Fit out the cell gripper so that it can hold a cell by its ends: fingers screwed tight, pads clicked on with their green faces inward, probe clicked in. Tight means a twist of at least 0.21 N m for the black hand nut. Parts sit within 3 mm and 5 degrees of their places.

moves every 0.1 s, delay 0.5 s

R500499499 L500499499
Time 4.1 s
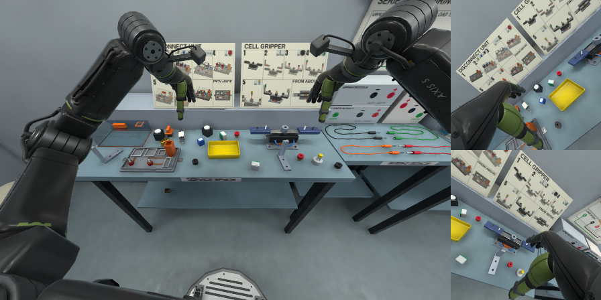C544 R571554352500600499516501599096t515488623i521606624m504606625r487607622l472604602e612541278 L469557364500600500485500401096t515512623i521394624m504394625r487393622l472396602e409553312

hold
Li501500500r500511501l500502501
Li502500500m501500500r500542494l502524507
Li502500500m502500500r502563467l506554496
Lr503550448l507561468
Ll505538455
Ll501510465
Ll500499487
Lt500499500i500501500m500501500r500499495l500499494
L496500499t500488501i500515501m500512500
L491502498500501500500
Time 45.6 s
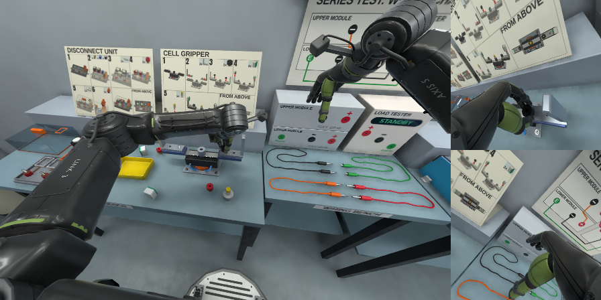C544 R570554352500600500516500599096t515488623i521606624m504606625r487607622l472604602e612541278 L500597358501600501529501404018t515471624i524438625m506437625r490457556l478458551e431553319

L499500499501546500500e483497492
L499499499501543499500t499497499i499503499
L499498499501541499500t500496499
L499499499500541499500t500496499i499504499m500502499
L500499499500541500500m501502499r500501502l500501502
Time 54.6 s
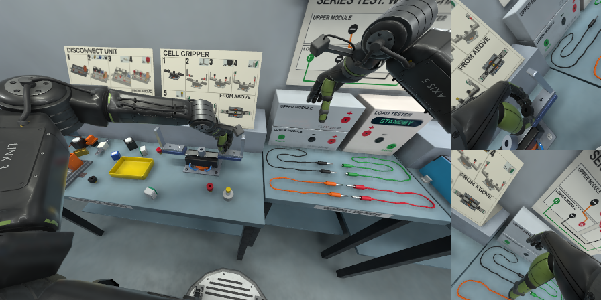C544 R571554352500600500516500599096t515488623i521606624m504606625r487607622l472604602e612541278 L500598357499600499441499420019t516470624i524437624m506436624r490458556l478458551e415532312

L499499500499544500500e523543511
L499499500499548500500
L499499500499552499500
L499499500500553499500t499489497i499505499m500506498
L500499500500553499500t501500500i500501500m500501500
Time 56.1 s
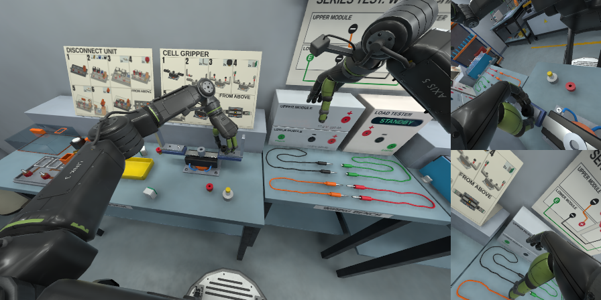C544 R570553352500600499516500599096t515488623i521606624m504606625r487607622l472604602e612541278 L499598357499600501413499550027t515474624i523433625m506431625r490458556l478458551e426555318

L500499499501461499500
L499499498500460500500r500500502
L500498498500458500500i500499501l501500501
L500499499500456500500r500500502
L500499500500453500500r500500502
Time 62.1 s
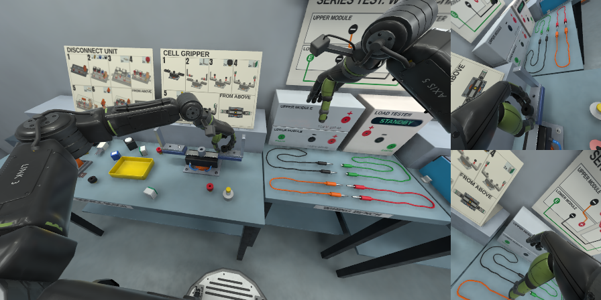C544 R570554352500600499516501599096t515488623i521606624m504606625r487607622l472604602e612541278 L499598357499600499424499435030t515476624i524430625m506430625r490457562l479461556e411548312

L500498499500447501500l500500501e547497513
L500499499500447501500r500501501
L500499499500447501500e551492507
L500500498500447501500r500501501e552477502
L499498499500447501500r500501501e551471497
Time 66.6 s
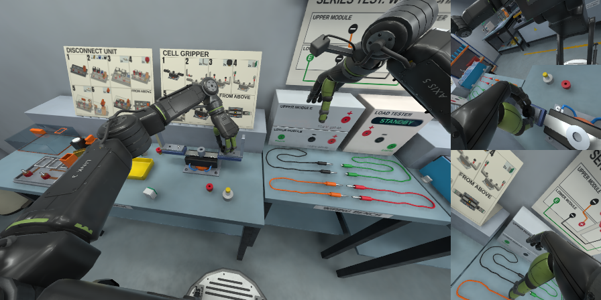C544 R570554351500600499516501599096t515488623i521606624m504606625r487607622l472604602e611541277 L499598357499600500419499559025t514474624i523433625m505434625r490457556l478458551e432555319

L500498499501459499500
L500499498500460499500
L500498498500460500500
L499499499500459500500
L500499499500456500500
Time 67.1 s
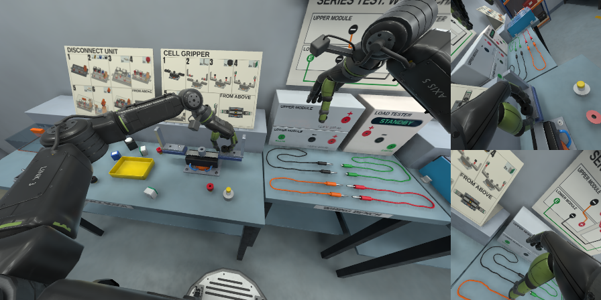C544 R570554352500600500516500599096t515488623i521606624m504606625r487607622l472604602e612541278 L499598357499600500402499479028t514474624i523432625m505431625r490457556l478458551e412551313

L500499499500451500500
L500499499501448501500m500500501
L500499499501447501500i499502500e543496514
L500498499500447501500
L500498499500447501500i500501500e549501510
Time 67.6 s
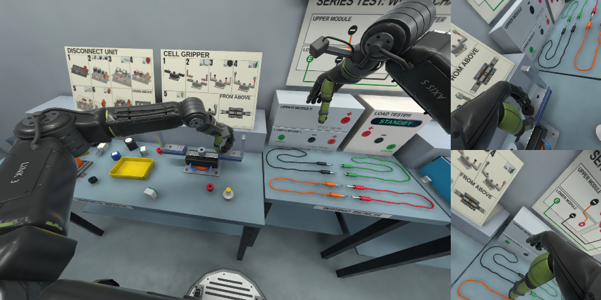C544 R571554352500600499516500599096t515488623i521606624m504606625r487607622l472604602e612541278 L499598357500600499444499417028t514475624i523431625m505432624r490457556l478458551e414546314

L500499498500447501500i501500500e551490506
L500500499500448501500t501501500i501498500m501499500r500502503l500501501e550474500
L499499499500447500500m501498500r500502506l501502505e550474497
L499497499500447500500e547481494
L499498499500447500500i500504500m500505500r500501507l501501507e544492493
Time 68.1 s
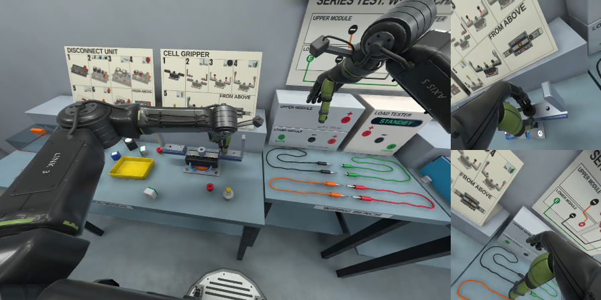C544 R570554352500600499516500599096t515488623i521606624m504606625r487607622l472604602e612541278 L499598357500600500537500407027t514475624i522433625m505432625r490457556l478458551e435545320

L499498500501448500500i500504500m500505500
L499498500501460500500i500504500m500505500l500500503
L499499499500481500500t500499500i500499500m500501500
Lt501490498i500503499m500504498r500500499l500500499
Lt502477494i499509497m500510496r500500497l500500497
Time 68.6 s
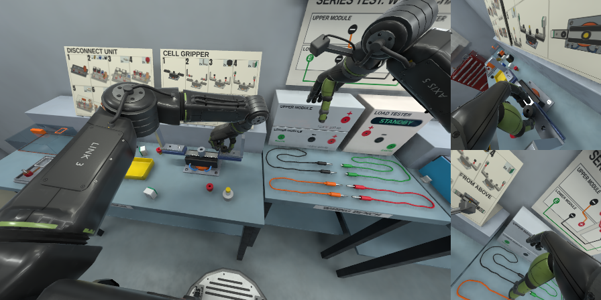C544 R570554352500600500516500599096t515488623i521606624m504606625r487607622l472604602e612541278 L499598357500600500598500481030t515476624i524431625m506431625r490459562l479461556e460535318

Lt503466487i498516495m499515493
L498500498500512500500t503465485i498514495m499516492r500500497l501500497
L497500498499533500500i498515495m499517492r500500497
L497499498499548499500t502468487i498514495m499516493l501499498
L497500499500553499500t501471489i498513496m499515494r500500497l500500498
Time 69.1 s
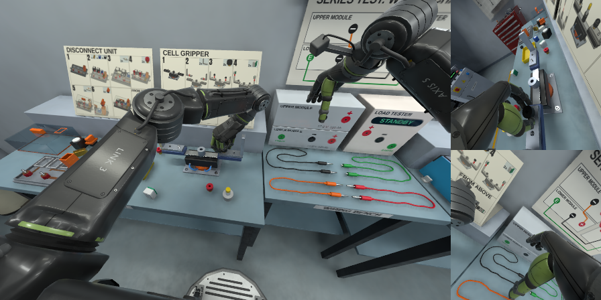C544 R570553352500600499516500599096t515488623i521606624m504606625r487607622l472604602e612541278 L500597357500600500596500527022t515473624i524436624m506437625r490460565l479461559e466539317

L497500499500554500500t500474491i498511497m500513495l500500498
L497500498499553500500t499477492i498508497m500510496r499499497l500500498
L497500498499553500500t498481494i499507498m500508497l500499498e460488497
L497501498500553500500t497484495i499506498m500507497
L497501498500554500500t496486496i499505499m500506498r500499499l500499499
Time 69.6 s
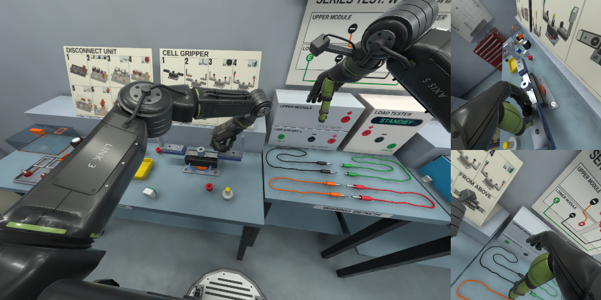C544 R570553352500600500516500599096t515488623i521606624m504606625r487607622l472604602e611541278 L499597357501600500597499476018t517471624i524439624m505438624r491460561l479460555e455533318

L497501497499554500500l500499499e453502491
L497501497499553500500r500499499
L497501497500553500500t496486496i499507498m500508497r500499499
L497501498500549499500e468510491
L497501498500542499500
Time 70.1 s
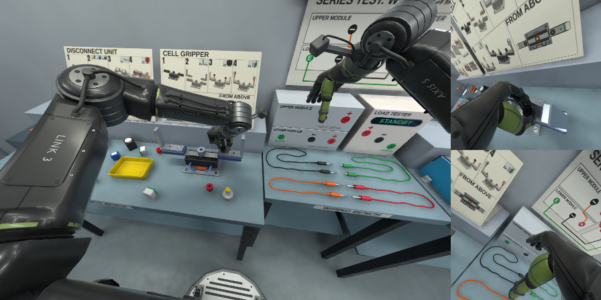C544 R570554352500600500516500599096t515488623i521606624m504606625r487607622l472604602e612541278 L500598357500600500524500403019t518472624i524438625m506438625r490459557l479459552e433528317

L497501498500537499500
L497501498500536499500
L497501498500535500500
L497500498500536500500e497535504
L498500499500538500500e504547507
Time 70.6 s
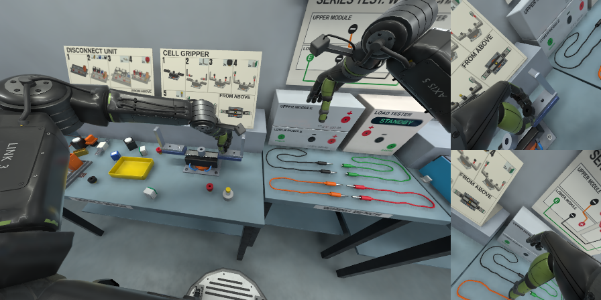C544 R570554352500600500516500599096t515488623i521606624m504606625r487607622l472604602e612541278 L500597357500600499444499417019t517471624i524437625m506436625r490458556l478459551e415531312

L497500499500543500500e518549510
L497501499500548500500
L497501499500551500500
L498500499500553500500t499491498i499504499m500507498r500499500
L498500499500553500500t500498500i500501500m500502500r500499500
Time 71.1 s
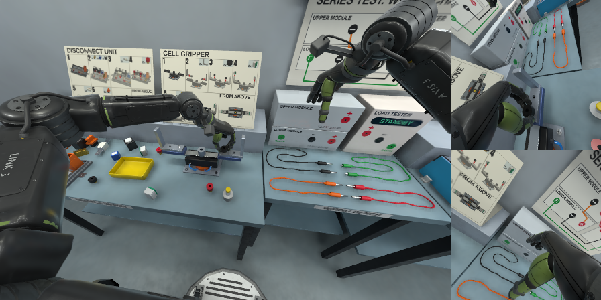C544 R570554352500600500516500599096t515488623i521606624m504606625r487607622l472604602e612541278 L500597357499600500405499469019t515471624i524437625m507436625r490458556l478459551e413546313

L498500499500540500500t500501500i500498500m500499500r500501500
L498500499500500501500t500503500i500496500m500496500r500501500e503497501
L498500499500464501500t500504500i500495500m500495500e462502494
L497499498500450500500
L498498499501448499500e452496487
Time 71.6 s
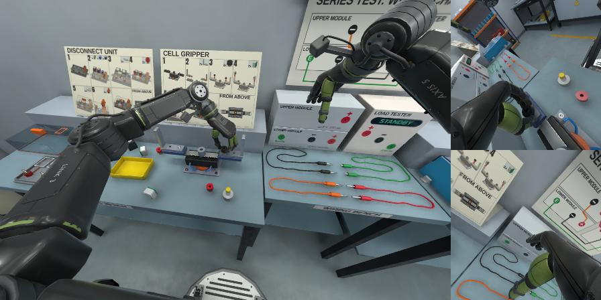C544 R570554352500600500516500599096t515488623i521606624m504606625r487607622l472604602e612541278 L500598357500600501418500557020t515471624i524437625m507436626r490458556l478459551e435556320

L500499499501450500500
L501498498500452499500
L501498499500456499500
L500498499501459499500m500501499
L500498498501461500500i500501500
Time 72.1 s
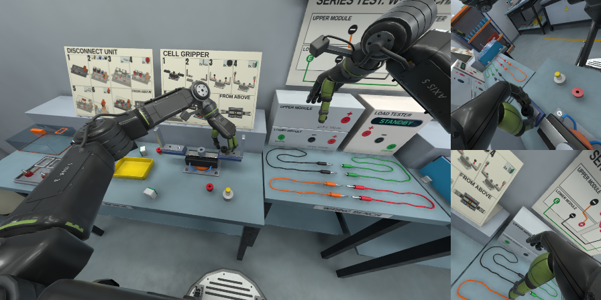C544 R570554352500600500516500599096t515488623i521606624m504606625r487607622l472604602e612541278 L499598357499600500404499530030t515476624i524432625m507430626r490458556l478459551e421555316

L500499498500460500500m500499500
L501499499500458500500m500499500r500500501l500501501
L500499499500455500500
L500499499500450500500r500500501
L500499500501448501500
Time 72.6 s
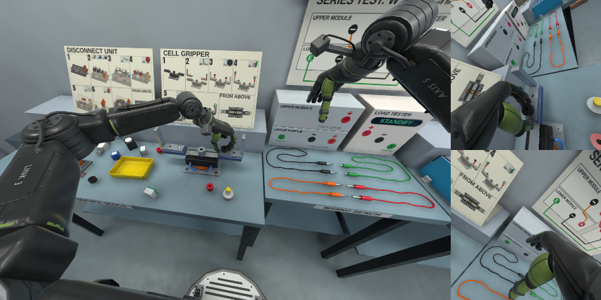C544 R571553352500600500516500599096t515488623i521606624m504606625r487607622l472604602e612541278 L499598357499600500414499448030t515476624i524431625m507430625r490458556l478459551e410548312

L500498500501447501500
L500498499500447501500i500499500r500500502l501500502e547500512
L500499498500447501500l500500503e549497509
L500500498500448501500r500501506l500501503e551486505
L500499498500447501500e551476500
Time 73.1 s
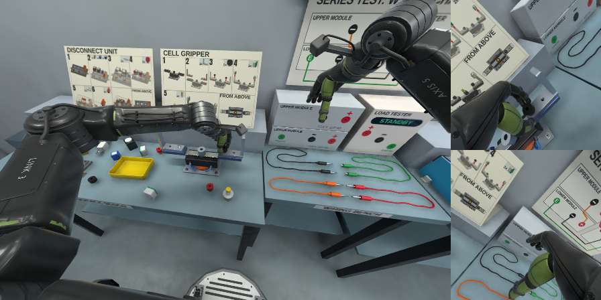C544 R571554352500600499516500599096t515488623i521606624m504606625r487607622l472604602e612541278 L499598357500600499483499402031t515476624i524431625m507430625r490458557l478460552e422545317

L499498499500447501500r499500504l500500502e550475496
L499498499500447500500t500498500i500502500m500503500r500500503l501501504e547481493
L499498499500448500500t500495500i500505500m500505500e542494493
L499497500501448500500t500499500m500505500
L499498500501464500500i500505500m500505500
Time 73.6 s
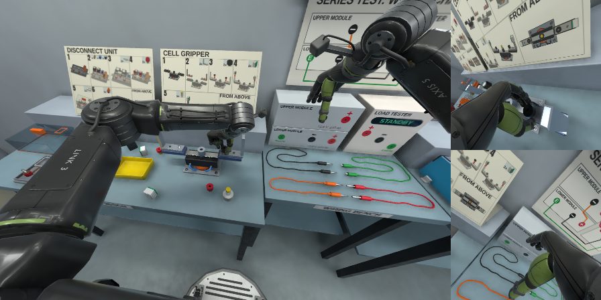C544 R570554352500600499516500599096t515488623i521606624m504606625r487607622l472604602e612541278 L499598357500600500573500431031t515476624i524431625m507430625r491459562l478460555e447539320

L498500499500485500500t501493498i499502499m500502499
Lt502480494i498508497m499508496r499500498l500499498
Lt503469489i498513495m499512494r499500497l501500497
L498499498500501500500t504466487i498515495m499514494l501500497
L497499498500516500500t504465485i498516494r500500497l501499497
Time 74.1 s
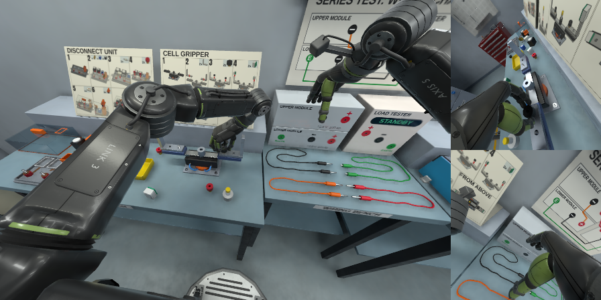C544 R570554352500600500516500599096t515488623i521606624m504606625r487607622l472604602e612541278 L499598357500600500597500525024t515475625i524436625m507435625r491460566l479461559e466538317

L497499499499537499500t504467486r500500497l501499498
L497499499499550500500t502471488i498514495m500512495l500500498
L497499499500554500500t501474490i497512496m500510496r500499497l500500498
L497499499500553500500t500477492i498511497m500508497l500500498
L497500499500554500500t499480493i498509497m500507497r500499497l500499498
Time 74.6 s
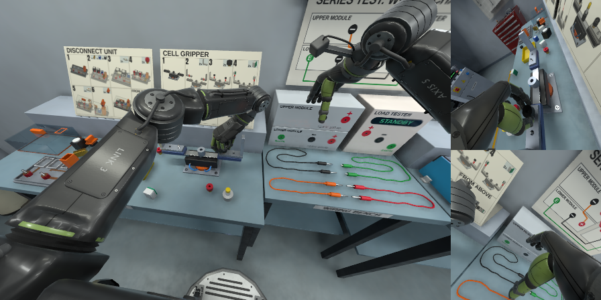C544 R570554352500600499516501599096t515488623i521606624m504606625r487607622l472604602e612541278 L500598357500600500597500525018t515471624i524437625m506438624r490460563l479461556e465538317

L497500499499554500500t499482494m500506498
L497500498499554500500t498483495i498508497m500505498r500499498l500499499e455495495
L497500498500553499500l500499499
L497500498500553499500m500506498r500499499e452500490
L497500498500543500500t498481494i498510497r500499499
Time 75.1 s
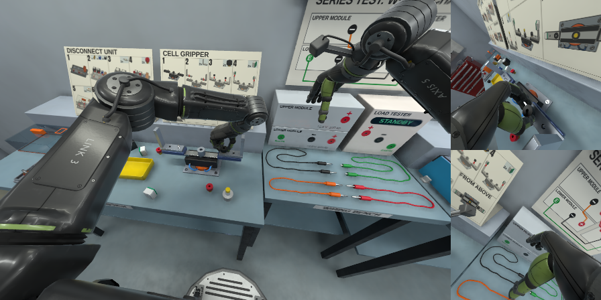C544 R570554352500600500516500599096t515488623i521606624m504606625r487607622l472604602e612541278 L500598357500600500578500438018t517471624i524437625m505438624r490459559l479460553e447530318

L497500498500529500500t498481493i498511497m500507497
L497500498500520500500
L497500498500517500500
L497500499500517500500t497481493i498513496m501509496
L497500499500518500500t497480493
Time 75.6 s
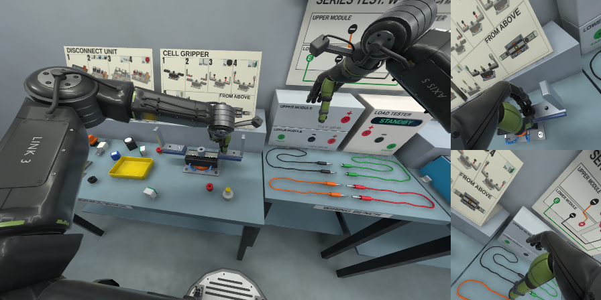C544 R570554352500600500516500599096t515488623i521606624m504606625r487607622l472604602e612541278 L500598357500600499494499400019t517470624i524436625m505437624r490458556l478459551e424528315

L497499498500521500500
L497500498500527500500e487506496
L497500499500533499500
L497500499500535499500
L497499499500536500500
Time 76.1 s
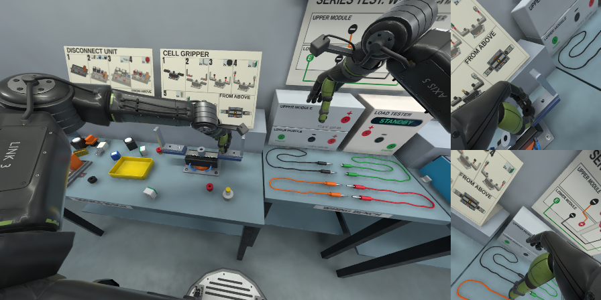C544 R570554352500600500516500599096t515488623i521606624m504606625r487607622l472604602e612541278 L500598357500600500456499410019t515470624i524436625m506436624r490457556l478459551e417531313

L498499499500536500500t502481493i498512496e499533505
L498499499500538500500e504545507
Re499501501 L498499499501543499500e515547509
L498499499500547499500
L498499499500550500500t503480493m499511496
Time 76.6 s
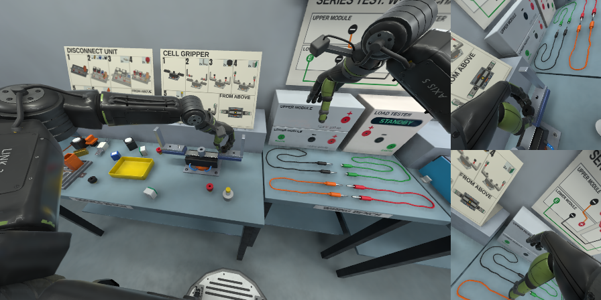C544 R570554352500600500516500599096t515488623i521606624m504606625r487607622l472604602e612541278 L500598357499600499413499450019t512469623i524436625m507435625r490457556l478459551e412537312

L499499499500553500500t502486496i498509498m499508498
L499499499500553500500t501496499i500502499m500502499
L499499499500543500500t500501500i500499500m501499500
L499499499501505500500t499503500i500497500m501496500
L498499498501467501500t499503500i500496500e462501494
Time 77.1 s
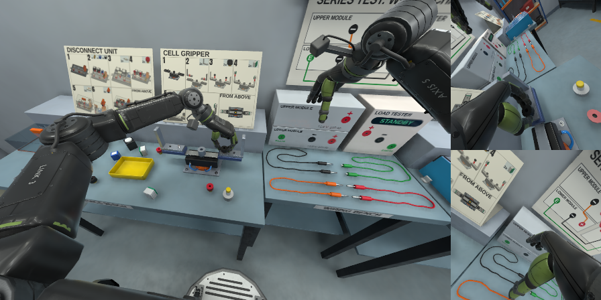C544 R571554352500600499516500599096t515488623i521606624m504606625r487607622l472604602e612541278 L500598357500600500402500519019t513470623i524436625m507435625r490457556l478459551e423555317

L496499498500450501500m500498500
L498499498500447500500
L500499499501450499500t501501500r500501502l500501501e459493486
L500499499501452499500
L500498499500456499500l500500501
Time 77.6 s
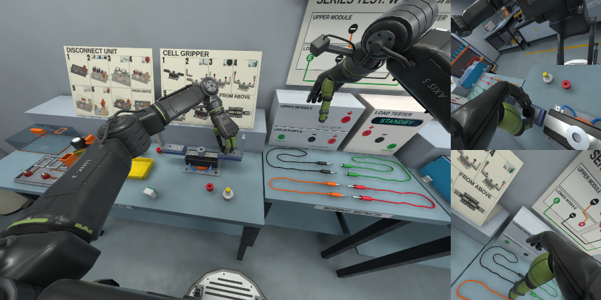C544 R570554352500600499516501599096t515488623i521606624m504606625r487607622l472604602e611541277 L499598357500600500424499565025t513473624i524434625m507433625r490457556l478459551e431555319

L500498499500459499500
L500499498500461500500
L500499498500460500500
L500499498501459500500
L500499499501455500500
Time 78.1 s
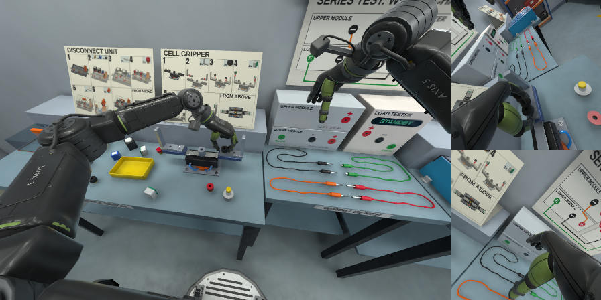C544 R571554352500600499516500599096t515488623i521606624m504606625r487607622l472604602e612541278 L499598357499600500403499477028t513474624i524431625m507431625r490458558l478460552e412551313

L500499499500450501500
L500499500500448501500
L500498500500448501500
L500498499500447501500t500501500m500499500r500500502l500500502
L500499498500447501500t501501500r500502503l500500503e551500510
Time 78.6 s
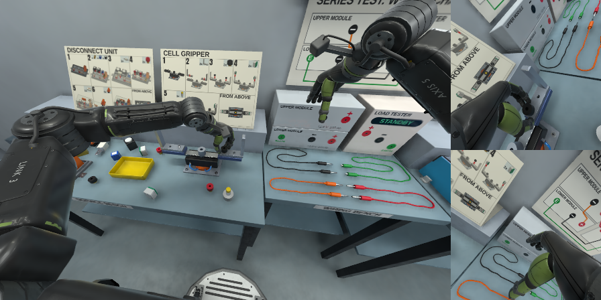C544 R571554352500600499516500599096t515488623i521606624m504606625r487607622l472604602e612541278 L499598357500600500445500416028t513475624i524431625m507431625r490458558l478459552e414545314

L500500498500446501500i499499500r500503504l501502505e550485505
L500499498500446501500t501501501m499499501r500502503e551473500
L499498499500447501500l500500502e550474496
L499498499500447501500m500501500r500499504l500500503e548484494
L499498499500448500500t501495500i500504500m500505500e544494494
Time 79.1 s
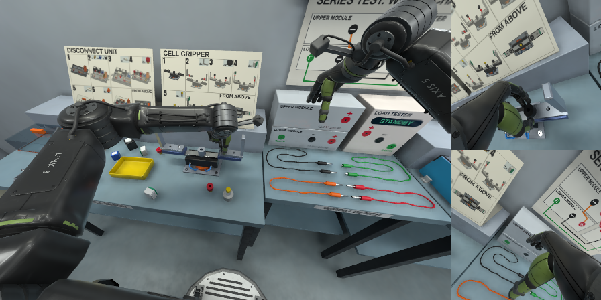C544 R570554352500600499516500599096t515488623i521606624m504606625r487607622l472604602e612541278 L499598357501600500538499408029t513475624i524431625m507431625r490458559l478459553e436545320

L499497500501448500500t501494500m500505500
L499498500501462500500t501497500m500505500
L498499499500483500500t501500500i500504501m500504500
hold
Lt502485497i500504499m500505498r500500499l501500499
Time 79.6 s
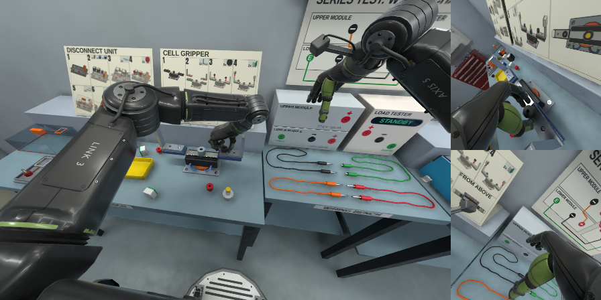C544 R570554352500600500516500599096t515488623i521606624m504606625r487607622l472604602e612541278 L499598357500600500599500483031t514476625i523430625m506431625r490460565l478461559e460535318

Lt503473492i499508496m499510495r500500497l501500497
Lt503471490i499509496m499511495
L498500499500505500500t502477493i499506498m500509496r500500497l501500497
L497500498500524500500t502480493r500500497l501500498
L497499498500543500500t501481494m500508496r500500497l500500498
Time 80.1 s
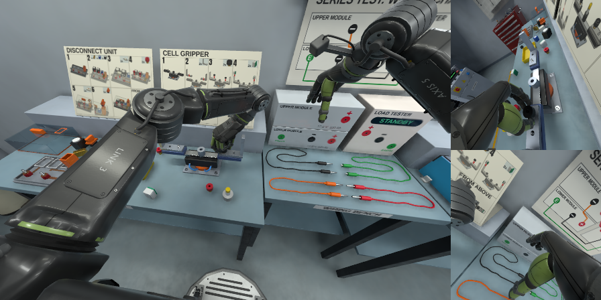C544 R570554352500600499516500599096t515488623i521606624m504606625r487607622l472604602e612541278 L499598357500600500596500528024t514475625i523437626m506437626r490460566l478461560e466539317

L497499499500552500500t501481494i499505498r500500497l500500498
L497499499499554500500t500482494m499507497r500500497l500500498
L497500499499553500500l500499498
L497500499500553500500t499481494r500499498l500499498
L497499499500554500500t499478493i499507498m500508497l500499498e457491496
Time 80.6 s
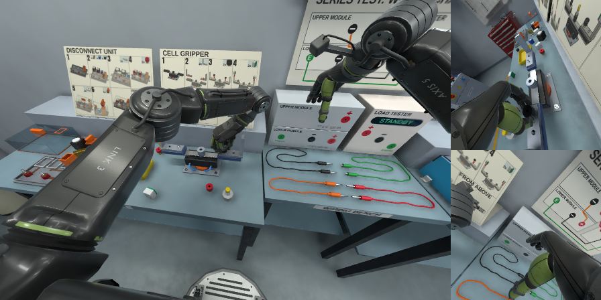C544 R570554352500600500516500599096t515488623i521606624m504606625r487607622l472604602e611541278 L499598357500600500600500504020t516472624i523437625m507438625r491460561l479461556e460535318

L497500499499553500500t499476492i499509497m500509496r499499499
L497500499499553500500m500510496r499499499l500499499e453499492
L498500498500553499500t498476492
L498500498500552499500t498477492r500499499
L498500498500550499500e465510490
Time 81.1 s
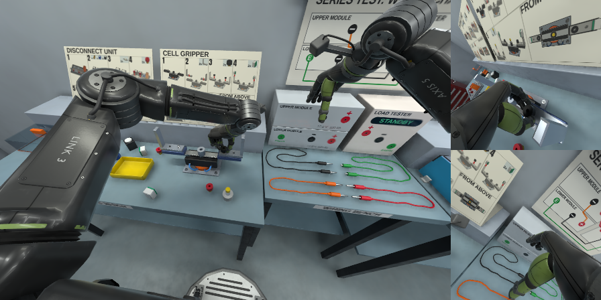C544 R570554352500600500516500599096t515488623i521606624m504606625r487607622l472604602e612541278 L500598357500600500558500418020t516472624i523437624m506438624r491460558l479460552e440528318

L498500498500545499500t497479493m500510496r500498499
L499499498500540499500
L499500497500537499500
L500500497500536499500
L501499497500535499500t497482494i498513497e499529505
